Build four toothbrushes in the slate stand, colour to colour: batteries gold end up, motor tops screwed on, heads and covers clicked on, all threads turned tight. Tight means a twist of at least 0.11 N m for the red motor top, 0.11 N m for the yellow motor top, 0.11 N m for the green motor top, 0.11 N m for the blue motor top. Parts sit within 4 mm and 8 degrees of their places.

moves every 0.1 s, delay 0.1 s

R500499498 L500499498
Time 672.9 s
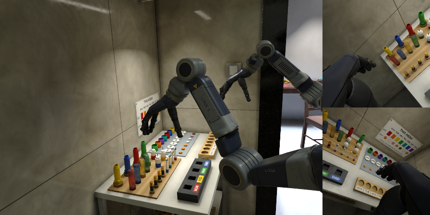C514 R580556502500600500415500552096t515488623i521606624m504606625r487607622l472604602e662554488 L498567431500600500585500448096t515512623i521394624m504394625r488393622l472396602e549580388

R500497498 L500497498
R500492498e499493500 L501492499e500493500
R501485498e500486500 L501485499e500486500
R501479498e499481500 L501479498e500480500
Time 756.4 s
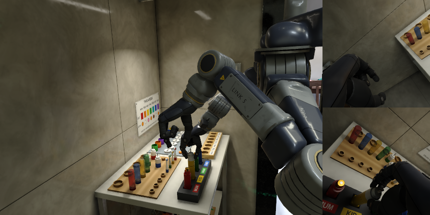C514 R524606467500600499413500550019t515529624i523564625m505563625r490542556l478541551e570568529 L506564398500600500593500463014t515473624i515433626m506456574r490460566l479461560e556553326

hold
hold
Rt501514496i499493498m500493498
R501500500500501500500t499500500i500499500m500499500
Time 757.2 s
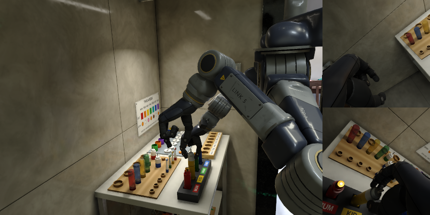C514 R524606466500600500412500548025t514526624i524567625m505565626r490542556l478541551e569568527 L506564398500600500593500463014t515473624i515433626m506456574r490460566l479461560e556553326

R501499501500461500500t501495500i500504500r500497503l500499504e516472539
R502500501500449500500t500498500m501504500r500499506l500499503
R502500501500445500500r500500504l501499505e519448545
R502500501499446500500r500500503l501499504
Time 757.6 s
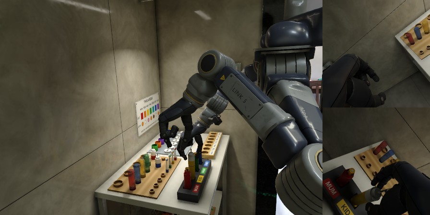C514 R524606467500600501401500486035t515521624i524571625m506572626r490540561l478540555e575556543 L507564398500600500593500463014t515473624i515433626m506456574r490460566l479461560e556553326

R501499501499457500500r500500502l501499504
R500498500499470500500r500500502l500500502
R501499499499475500500r500500502e484452501
R501499500499476500500r500500502l500500501
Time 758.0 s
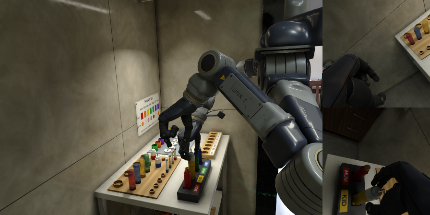C514 R525606467500600501426501432035t515522624i524571625m506572626r490540564l479539559e575533553 L507564399500600500593500463014t515473624i515433626m506456574r490460566l479461560e556553326

R500499501499477500500r500500502e479452489
R499499501500479500500e489479493
R499499500500480501500
R502499499499479500500
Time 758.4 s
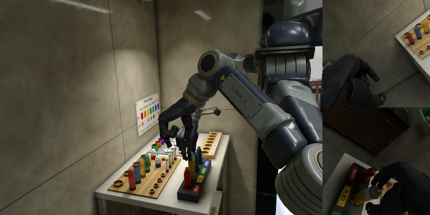C514 R524606467500600501456500410035t515522624i524571625m506572626r490540566l479539560e568518550 L506564398500600500593500463014t515473624i515433626m506456574r490460566l479461560e556553326

R503499500499479500500
R502499500500478500500
R501500500500469500500e492522492
R501500499500458500500
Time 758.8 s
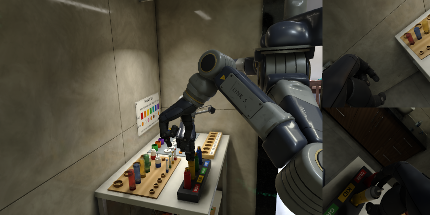C514 R524606467500600500486500401035t515522624i524571625m506572626r490540566l479539560e570526551 L507564399500600500593500463014t515473624i515433626m506456574r490460566l479461560e556553326

R501500498500451500500e471514476
R501500499500446500500
R501499500500443501500e460500461
R502499500500443501500
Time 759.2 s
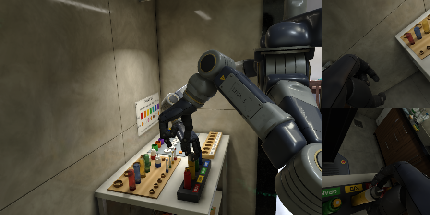C514 R524606467500600499567500426035t515522624i524571625m506572626r490540566l479539560e555533536 L506564398500600500593500463014t515473624i515433626m506456574r490460566l479461560e556553326

R502499500501444500500e466495455
R502500500501444500500e470490455
R502500501501443501500
R501500501501443501500e483490464
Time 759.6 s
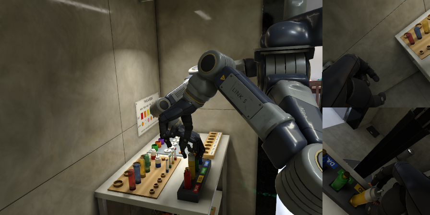C514 R524606466500600499600500492035t515522624i524571625m506572626r490540566l479539560e545531521 L507564398500600500593500463014t515473624i515433626m506456574r490460566l479461560e556553326

R501500501501449500500
R502500501500459500500e492490480
R502499501500474500500
R501499501500489501500
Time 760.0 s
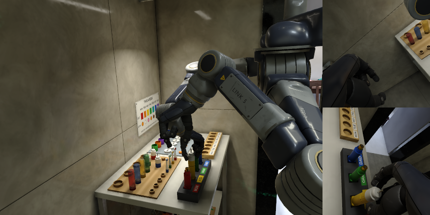C514 R525605466500600500579500561035t515522624i524571625m506572626r490540566l479539560e539526507 L507564398500600500593500463014t515473624i515433626m506456574r490460566l479461560e556553326

hold
R501500501500500500500
hold
hold
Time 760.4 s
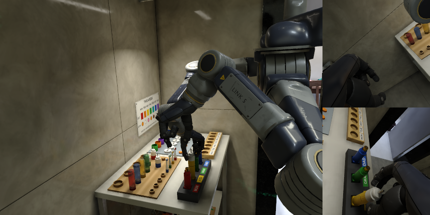C514 R524606467500600500578500563035t515522624i524571625m506572626r490540566l479539560e539526507 L506564398500600500593500463014t515473624i515433626m506456574r490460566l479461560e556553326

hold
Rt500505500i500496500m500495500
Ri500495500m500494500
Rt500505500i500495500m500494500
Rt500505500i500495500m500494500
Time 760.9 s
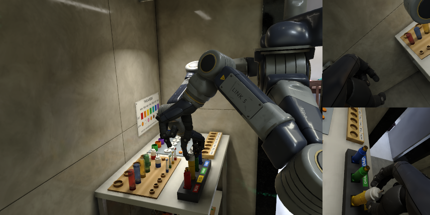C514 R524606466500600500578500563026t515526624i524567625m506567626r490540566l479539560e539526507 L506564398500600500593500463014t515473624i515433626m506456574r490460566l479461560e556553326

Ri500495500m500494500
Rt500501500i500499500m500499500
Rt501511497i499496499m500495498r500500499l500500499
R501500501500502500500t502522493i499491497m499491495r500500497l501500497
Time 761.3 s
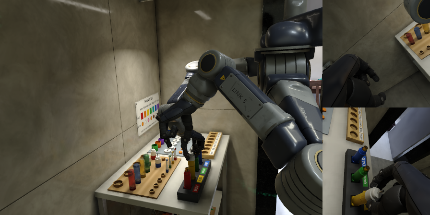C514 R524606466500600500578500563022t515527625i524565626m506564626r490540566l479539559e539526507 L507564398500600500593500463014t515473624i515433626m506456574r490460566l479461560e556553326

R501500501500512500500t503529489i498486495m499486493
R501500500500524500500r500500497l501501497e503505508
R501500501500538500500t503528489i498486495m500486494r500500497l501500497
R501500501500548501500r500500497l500500498e512510527
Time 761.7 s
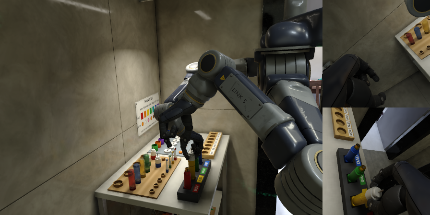C514 R524606466500600500595500531019t515530624i524564625m506563625r490540562l479540556e540528512 L506564398500600500593500463014t515473624i515433626m506456574r490460566l479461560e556553326

R501500501500553501500r500500497l500500498
R501500501499554500500e521508538
R501500501499553500500m499485494r500501497l500501498
R501500501500553500500e530506541
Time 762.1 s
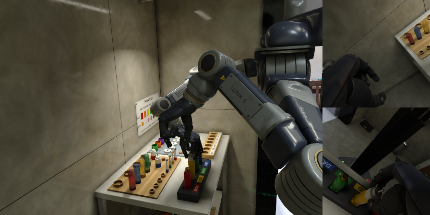C514 R524606467500600500592500461019t514530624i525563625m507564625r490540559l479540554e546531524 L507564398500600500593500463014t515473624i515433626m506456574r490460566l479461560e556553326

R501500501500554500500
R501500501500554501500t504528489r499501499l500501499e538501539
R502500501500554501500
R502500501500552500500e533489528
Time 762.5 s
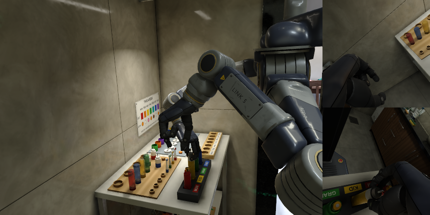C514 R524606467500600500524500403019t514530624i525563625m507564626r490541557l478541552e564533545 L507564398500600500593500463014t515473624i515433626m506456574r490460566l479461560e556553326

R501500501500543500500i497486495r500501499l500501499
R501500501500533501500e508473509
R501500500500529501500e496461501
R501501500500526500500
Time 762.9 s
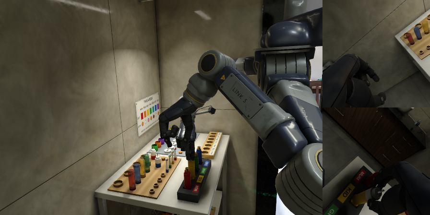C514 R524606467500600500473500404019t514530624i524564625m507564626r490542556l478542551e569526551 L507564399500600500593500463014t515473624i515433626m506456574r490460566l479461560e556553326

R502500500500521500500t505528489r500501500
R502500501500517500500e488474488
R502500500500516499500e500501500
R503500499500516499500
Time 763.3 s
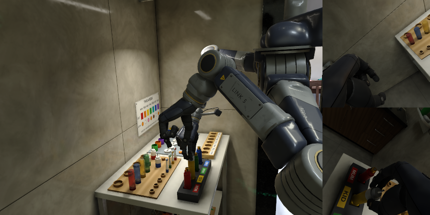C514 R524606467501600500443500418019t515529624i524564625m507563625r490543556l478542551e565511548 L506564398500600500593500463014t515473624i515433626m506456574r490460566l479461560e556553326

R502500501500516500500
R501500501500516501500
R501501500500520500500
R501501500501533500500
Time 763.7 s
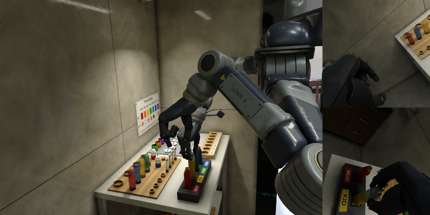C514 R525606467500600499423500436019t515529624i524564625m507563625r490543556l478542551e573528553 L507564399500600500593500463014t515473624i515433626m506456574r490460566l479461560e556553326

R500500500501546500500e509568486
R500500501500552500500
R501500500500552500500e484552462
R501500500501547500500e476536460
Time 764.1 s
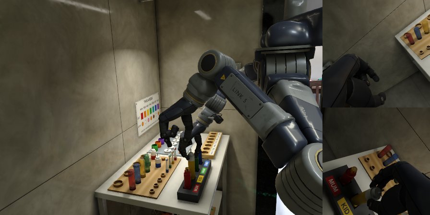C514 R524606467500600499400500505019t514530624i524563625m507564626r490543556l478542551e573555542 L507564399500600500593500463014t515473624i515433626m506456574r490460566l479461560e556553326

R501500500501538500500e477522464
R502500500501528500500t508528490m498484493
R502500500501520500500t511528490
R502500501501511500500
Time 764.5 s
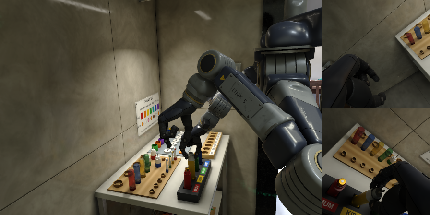C514 R524606467500600499411500546019t510530624i524562625m506564626r490543556l478542551e568562532 L506564398500600500593500463014t515473624i515433626m506456574r490460566l479461560e556553326

hold
Rt513528490
hold
Rt509520493i498491497m501489495
Rt503506499i499497499m500497499
R501500501500501500500t500499500i500501500m500501500
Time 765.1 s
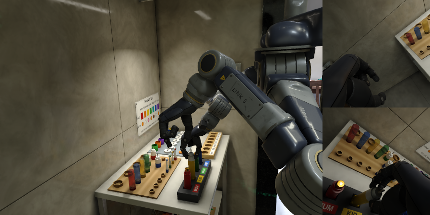C514 R524606467500600500414500551018t511530624i525562625m506564626r490543556l478542551e567564528 L507564398500600500593500463014t515473624i515433626m506456574r490460566l479461560e556553326

R501499501t500498500i500502500m499502500
R501496500t500497500i500503500m499504500
R502488500t500496500i500504500m500505500e495494501
R500478502500498500500t502492500i499509500m501508500r500500503l500500503e493490503
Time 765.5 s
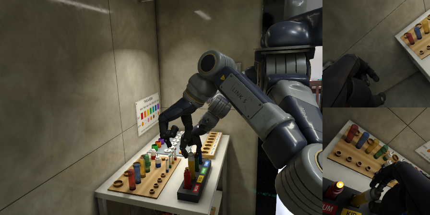C514 R524604467500600500414500551027t510526624i525566625m504568626r490543556l478542551e565563528 L506564398500600500593500463014t515473624i515433626m506456574r490460566l479461560e556553327

R493468508500494500500t504494500i499507500r500499504l501498505e495485510
R486466516500489500500t504497500r500496505l501497506e501479520
R474478527500480500500r500498505l500499503e517476535
R465494536499473500500m501500499r500500504l500500502e532478541
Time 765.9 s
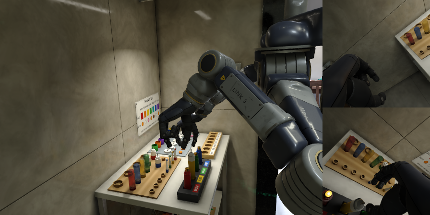C514 R517592473500600500406500535038t514520624i524573625m506574626r490540562l478540557e567555537 L506564398500600500593500463014t515473624i515433626m506456574r490460566l479461560e556553327

R462506541499471500500r500501503l500500502e536482537
R463513541500471500500r500500502e531484528
R463518539500471501500e522485519
R463520538499472501500r500500501
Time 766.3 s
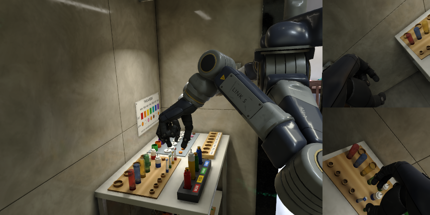C514 R501595488501600501400501496038t515520624i524573625m506573625r490541565l478540559e577549549 L507564399500600500593500463014t515473624i515433626m506456574r490460566l479461560e556553326

R466520536499475501500r500500501l501499501
R469520533500477501500e492490500
R470522531500478501500e485498493
R470523531500479501500e481511485
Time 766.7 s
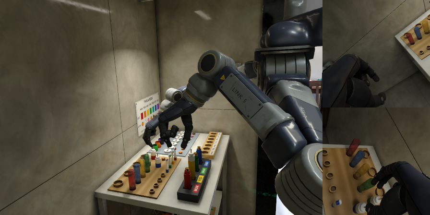C514 R486604503501600500409501460038t515520624i524573625m506573625r490540566l479539560e577543551 L507564399500600500593500463014t515473624i515433626m506456574r490460566l479461560e556553326

R476522525500482501500e480517481
R484520517500486501500e483512483
R492514510500492501500
R498506504500497501500
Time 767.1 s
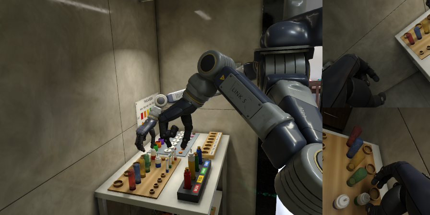C514 R475614512501600500421500438038t515520624i524573625m506573625r490540566l479539560e569548543 L506564399500600500593500463014t515473624i515433626m506456574r490460566l479461560e556553326

hold
hold
hold
R501512500t500505500i500496500m500496500
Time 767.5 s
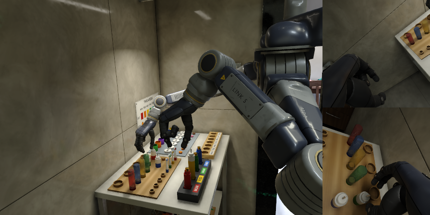C514 R475615512500600500422500438038t515520624i524573625m506573625r490540566l479539560e569549543 L507564398500600500593500463014t515473624i515433626m506456574r490460566l479461560e556553326

R501524499
R502527499i500496500m500496500
R502523499t500504500i500496500m500496500
R501514500i500496500m500496500
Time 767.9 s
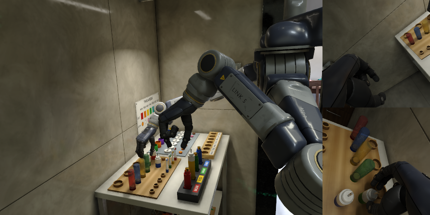C514 R475626512500600500422500438028t515525624i524568625m506569625r490540566l479539560e568555539 L506564399500600500593500463014t515473624i515433626m506456574r490460566l479461560e556553326

R501504500t500503500i500496500m500496500
Rt500504500i500496500m500496500
Rt500499500i500496500m500496500
Rt501505499i499498500m500498500
